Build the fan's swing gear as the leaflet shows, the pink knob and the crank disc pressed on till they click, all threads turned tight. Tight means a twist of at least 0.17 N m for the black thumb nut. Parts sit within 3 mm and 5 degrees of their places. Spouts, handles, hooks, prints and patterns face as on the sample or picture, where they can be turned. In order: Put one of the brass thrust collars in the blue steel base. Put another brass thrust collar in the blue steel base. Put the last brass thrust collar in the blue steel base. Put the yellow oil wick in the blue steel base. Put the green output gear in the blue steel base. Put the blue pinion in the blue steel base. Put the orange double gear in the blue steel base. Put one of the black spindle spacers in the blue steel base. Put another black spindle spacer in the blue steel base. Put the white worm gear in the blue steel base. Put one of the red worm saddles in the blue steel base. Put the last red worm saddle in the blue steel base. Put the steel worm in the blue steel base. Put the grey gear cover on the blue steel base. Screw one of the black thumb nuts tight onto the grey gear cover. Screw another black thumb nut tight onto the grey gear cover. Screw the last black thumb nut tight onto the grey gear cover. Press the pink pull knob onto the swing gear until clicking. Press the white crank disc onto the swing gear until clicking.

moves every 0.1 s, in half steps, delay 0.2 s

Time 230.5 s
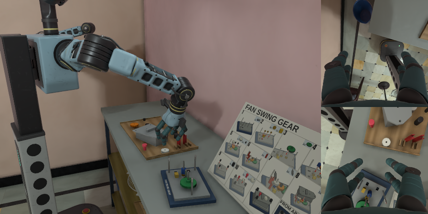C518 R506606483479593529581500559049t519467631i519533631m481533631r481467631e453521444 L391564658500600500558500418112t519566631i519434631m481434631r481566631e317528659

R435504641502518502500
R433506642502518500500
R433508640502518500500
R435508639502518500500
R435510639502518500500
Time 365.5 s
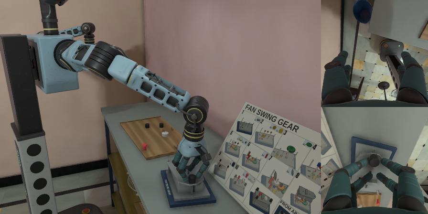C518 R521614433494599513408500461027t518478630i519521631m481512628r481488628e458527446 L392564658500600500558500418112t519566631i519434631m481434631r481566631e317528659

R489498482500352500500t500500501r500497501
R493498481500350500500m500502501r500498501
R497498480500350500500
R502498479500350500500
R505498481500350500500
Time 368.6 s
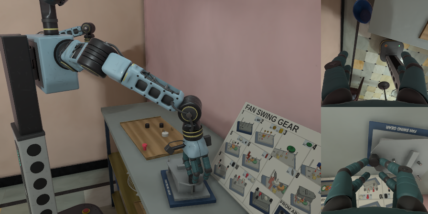C518 R527614431513599504472500596020t519481632i519517632m481518631r481482631e454525444 L392564658500600500558500418112t519566631i519434631m481434631r481566631e317528659

R499498492500564498500t500520490i500467483m500473485r500527485
R498498486500592498500t500522489i500465480m500474484r500526485e493498497
R493496483500618498500t500522489i500464479m500479487r500521487
R491496481500634500500
R487496482500644500500
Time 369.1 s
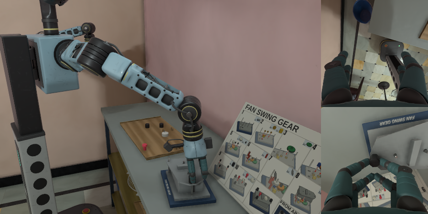C518 R527614429514599500500500600016t519484630i519517631m481505627r481494626e453524444 L392564658500600500558500418112t519566631i519434631m481434631r481566631e317528659

R485496484500648500500
R481496487500650500500
R478496492500650500500
R477496494500650500500
R477496498500650500500
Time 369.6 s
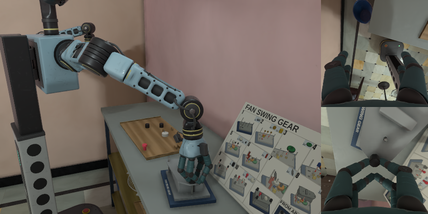C518 R525614425507599488587500549016t519484630i519516631m481505627r481494626e454524444 L392564658500600500558500418112t519566631i519434631m481434631r481566631e317528659

R476496502500650500500
R479496508500650500500
R480496512500650500500
R482496513500652500500
R485496517500652500500
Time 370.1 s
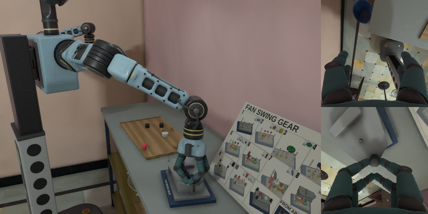C518 R521614425495599488591500459016t519484630i519516631m481505627r481494626e456526446 L392564658500600500558500418112t519566631i519434631m481434631r481566631e317528659

R489496518500650500500
R493496519500650500500
R498496521500650500500
R501498520500650500500
R505498519500650500500
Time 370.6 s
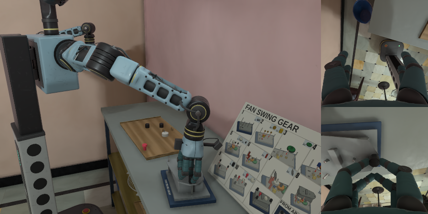C518 R518614429486599500501500400016t519484631i519516631m481505627r481494626e458528447 L392564658500600500558500418112t519566631i519434631m481434631r481566631e317528659

R511496516500650500500
R513496514500644500500
R512496510500626500500
R511498506500600498500
R507496503500566498500
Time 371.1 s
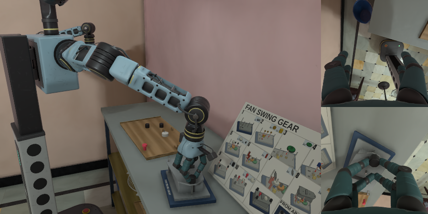C518 R520614433492599512416500446016t518484630i519516631m481505627r481494626e458528447 L392564658500600500558500418112t519566631i519434631m481434631r481566631e317528659

hold
hold
hold
hold
hold
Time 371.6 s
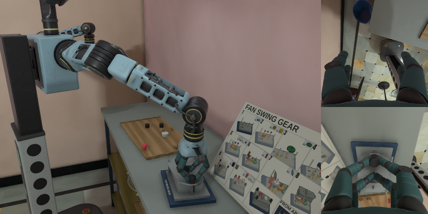C518 R522615434497599514402500481016t518484630i519516631m481505627r481494626e457526446 L392564658500600500558500418112t519566631i519434631m481434631r481566631e317528659

Rt500512496i500481492m500489495r500511495
R496496499500498500500t500501500i500499500m500499500r500499500
R496498499500486500500t500498500i500502500m500502500r500498500
R494498499500468500500t500496500i500504500m500504500r500496500
R489498496500436500500t500494499i500506499m500510501r500492501
R485498495500406500500t500494500m500512503r500489503
R484498491500380500500t500498500m500512503r500490503
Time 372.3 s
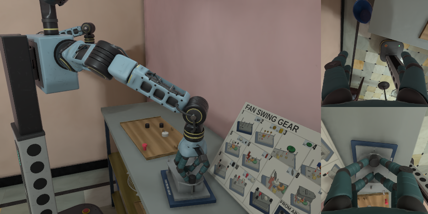C518 R522614433496599513404500471023t518480631i519519631m481508627r481491627e458527446 L392564658500600500558500418112t519566631i519434631m481434631r481566631e317528659

R483498487500364500500i500501500r500492502
R487498484500356500500m500505501r500495501
R489498482500352500500m500503501
R493498481500350500500r500498501
R497498480500348500500m500502500
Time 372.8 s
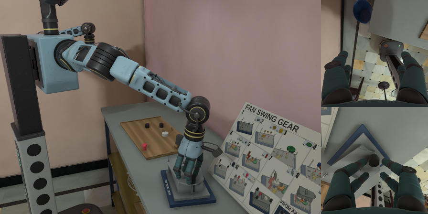C518 R519614431488599507449500414030t518477631i519523631m481521630r481479630e459528447 L392564658500600500558500418112t519566631i519434631m481434631r481566631e317528659

R502498479500348500500m500501500
R507498481500348500500
R509498482500350500500
R512498486500350500500
R514498489500348500500e486492490
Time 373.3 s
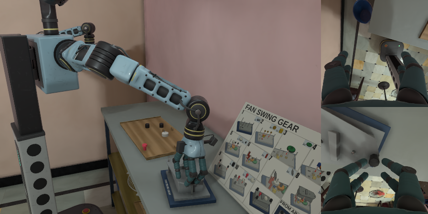C518 R519614427489599492558500418030t518477631i519523631m481523631r481477631e458527447 L392564658500600500558500418112t519566631i519434631m481434631r481566631e317528659

R517498493500348500500
R518498499500348500500
R518498501498350500500
R517500507498350500500
R516498509500354500500
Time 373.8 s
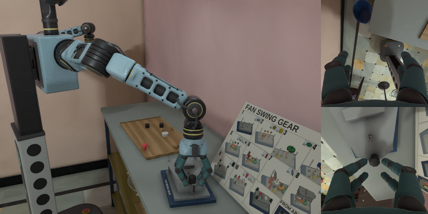C518 R523614425501599487600500509030t518477631i519523631m481523631r481477631e456525445 L392564658500600500558500418112t519566631i519434631m481434631r481566631e317528659

R512498510500372500500
R508498509500398500500
R503498506500436498500
R501498504500466500500
R498498502
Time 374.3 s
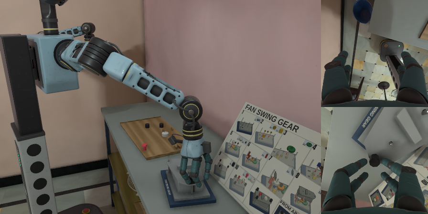C518 R527614427511599492556500583030t518477631i519523631m481523631r481477631e454524444 L392564658500600500558500418112t519566631i519434631m481434631r481566631e317528659

R498498500500496500500
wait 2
Rt500509500i500490500m500495500r500505500
hold
Rt500504500i500495500m500495500r500505500
R498498500500502500500t500499500i500501500m500495500r500505500
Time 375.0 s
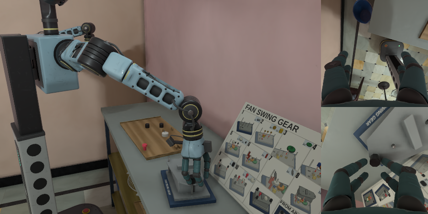C518 R527614427512599493548500588026t518479631i519522631m481522631r481478631e454524444 L392564658500600500558500418112t519566631i519434631m481434631r481566631e317528659

R496498499500514500500m500495500r500505500
R495498497500532500500t500506498i500490497m500494498r500507498
R491498493500564500500t500515495i500476491m500482492r500518492
R488498492500592500500t500522490i500466482m500473484r500527484
R484498491500620498500t500523488i500465480m500475484r500525484
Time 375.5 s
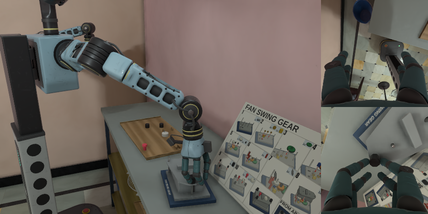C518 R527614427512599493554500584020t518483631i519519631m481514631r481486631e454524444 L392564658500600500558500418112t519566631i519434631m481434631r481566631e317528659

R480496491500636498500t500524489i500465480m500479487r500521487
R477496494500646498500
R477496498500650500500
R478496502500650500500
R479496506500650500500
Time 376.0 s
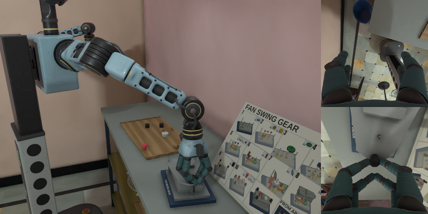C518 R524615425505599487595500532016t518485630i519517631m481505626r481495627e455524445 L392564658500600500558500418112t519566631i519434631m481434631r481566631e317528659

R479498510500650500500t500523489i500466481m500481488r500520488
R482498513500646500500
R486498513500628500500t500522490i500467482m500482489r500519489
R490496512500602500500
R493496507500566500500
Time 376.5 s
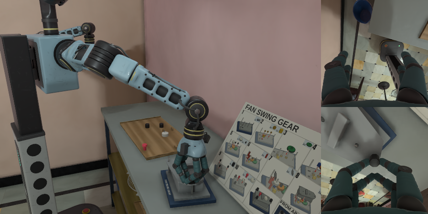C518 R520615426490599490570500428016t518484631i519516631m481505627r481495627e458527446 L392564658500600500558500418112t519566631i519434631m481434631r481566631e317528659

Rt501521490i500468483m500482490r500518489
Rm500483490r500517489
Ri500469483
Rr500517490
hold
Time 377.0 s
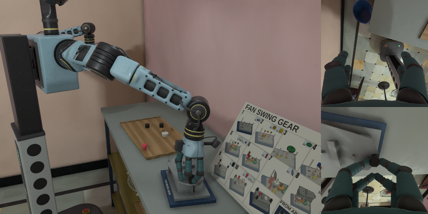C518 R519615428487599496530500405016t519484631i519516631m481505627r481495627e458528447 L392564658500600500558500418112t519566631i519434631m481434631r481566631e317528659

R498498500500508500500
R498498502500520500500
R496498503500532500500
R497498505500538498500
R496498503500532498500
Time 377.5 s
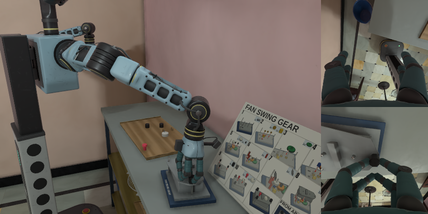C518 R518615428486599496526500403016t519484631i519516631m481505627r481495627e458528447 L392564658500600500558500418112t519566631i519434631m481434631r481566631e317528659

hold
R498496500500510500500
hold
hold
hold
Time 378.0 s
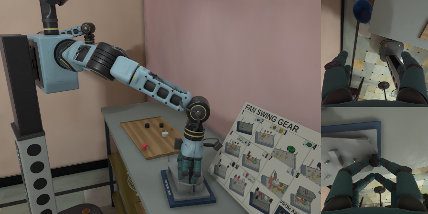C518 R518615429486599499508500400016t519484631i519516631m481505627r481495627e458528447 L392564658500600500558500418112t519566631i519434631m481434631r481566631e317528659

R498498500500514498500
R498498502500526498500
R499498504500536498500
R499498504500538500500
R498496502500528500500
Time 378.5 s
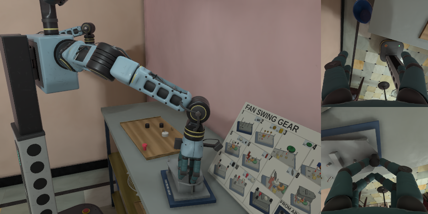C518 R518615429486599500499500400016t519484631i519516631m481505627r481495627e459528447 L392564658500600500558500418112t519566631i519434631m481434631r481566631e317528659

hold
hold
hold
hold
R498498500500514498500
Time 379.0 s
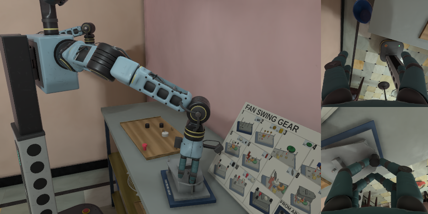C518 R518615430486599502485500401016t519484631i519516631m481505627r481495627e459528447 L392564658500600500558500418112t519566631i519434631m481434631r481566631e317528659

R498498502500526498500
R499498504500536500500
R499498504500538500500
R498496502500528500500
hold
hold
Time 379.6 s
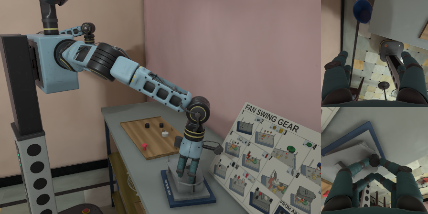C518 R519615431487599504469500405016t519484631i519516631m481505627r481495627e459528447 L392564658500600500558500418112t519566631i519434631m481434631r481566631e317528659

hold
hold
R498498500500514500500
R498498502500526500500
R500498502500536498500
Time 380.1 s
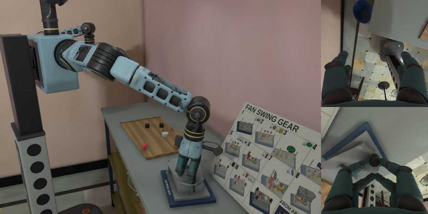C518 R519615431487599505463500407016t519484631i519516631m481505627r481495627e459528447 L392564658500600500558500418112t519566631i519434631m481434631r481566631e317528659

R500498502500536498500t499521490i501468483r500518489
R500496502500528498500
R498496500500516500500i501468483
Ri501468483
hold
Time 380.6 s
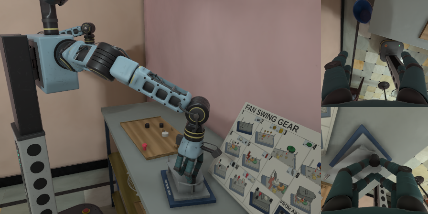C518 R519615432489599508444500417016t518484631i519516631m481505627r481495627e459528447 L392564658500600500558500418112t519566631i519434631m481434631r481566631e317528659

hold
R498496500500514500500
R498498502500526500500
R501498504500536500500
R501496504500536498500
R498496502500528498500
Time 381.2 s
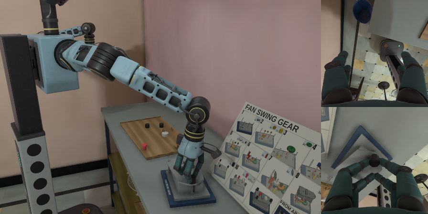C518 R519615432489599509439500421016t518484631i519516631m481505627r481495627e459528447 L392564658500600500558500418112t519566631i519434631m481434631r481566631e317528659

hold
hold
R498496498500502500500
hold
hold
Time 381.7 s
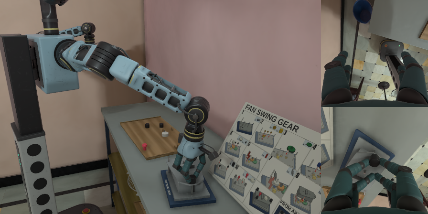C518 R520615433491599510426500433016t518484631i519516631m481505627r481495627e458527447 L392564658500600500558500418112t519566631i519434631m481434631r481566631e317528659

hold
R498496500500514500500
R500498502500528500500
R500498502500536500500
R500496502500536498500
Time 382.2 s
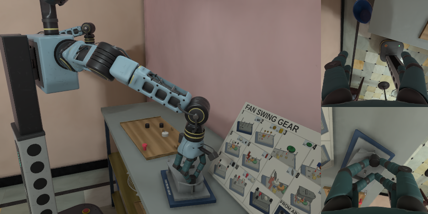C518 R520615433491599511424500435016t518484631i519516631m481505627r481495627e458528447 L392564658500600500558500418112t519566631i519434631m481434631r481566631e317528659

R500496502500526498500
hold
hold
hold
R496496499500502500500
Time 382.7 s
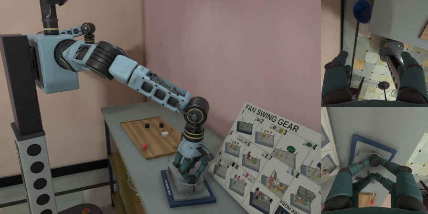C518 R521615433493599512413500450016t518484631i519516631m481505627r481495627e458527447 L392564658500600500558500418112t519566631i519434631m481434631r481566631e317528659

hold
R498496500500508500500
R500496500500520500500
R500496502500532500500
R502498502500538500500
R500498502498532500500
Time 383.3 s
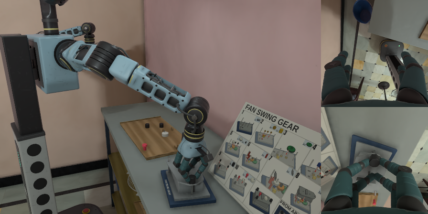C518 R521615433494599513410500456016t518484631i519516631m481505627r481495627e458527447 L392564658500600500558500418112t519566631i519434631m481434631r481566631e317528659

R500496500500522498500
hold
R498496500500504500500
hold
hold
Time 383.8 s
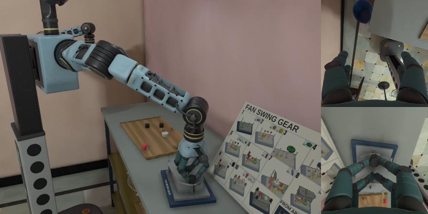C518 R522615434496599514404500472016t518484631i519516631m481505627r481495627e458527446 L392564658500600500558500418112t519566631i519434631m481434631r481566631e317528659

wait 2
Rt501521490i499469483
R496496499500500498500i499469483
Ri499469483
Ri499468483m500482489
Ri499468483
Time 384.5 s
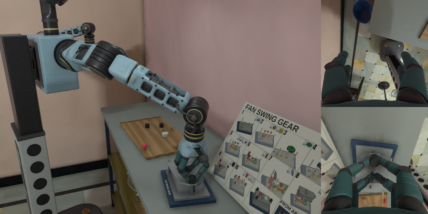C518 R522615434496599514404500472016t518484631i519516631m481505627r481495627e458527447 L392564658500600500558500418112t519566631i519434631m481434631r481566631e317528659

Ri499468483
Ri499468483
Ri499468483
Rt500517493i499475488m500486492r500514492
Rt500506498i500491497m500495498r500505498
Rt500499500i500501500m500501500r500499500
Rt500497500i500503500m500503500r500497500
Rt500496500i500505500m500505500r500495500
Rt500494500i500506500m500511502r500489502
Rt500494500i500504500m500512503r500488503
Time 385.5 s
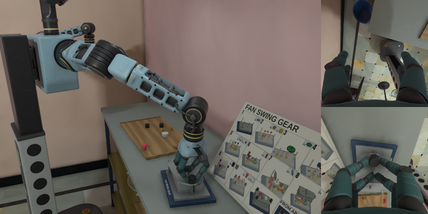C518 R521614433496599513404500472022t518481631i519519631m481508627r481492627e458526446 L392564658500600500558500418112t519566631i519434631m481434631r481566631e317528659

Rt500498500m500510503r500489503
R498498502500498500500t500501500m500507502r500493502
R496498501500488500500r500496501
R494498499500472500500
R491498495500446500500
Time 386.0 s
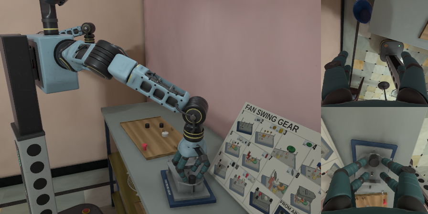C518 R522614433496599513404500472031t518476631i519523631m481520630r481480631e458526446 L392564658500600500558500418112t519566631i519434631m481434631r481566631e317528659

R487498494500420500500r500499500
R486498490500398500500m500501500
R486498488500384500500
R487498486500376500500
R489498486500372500500
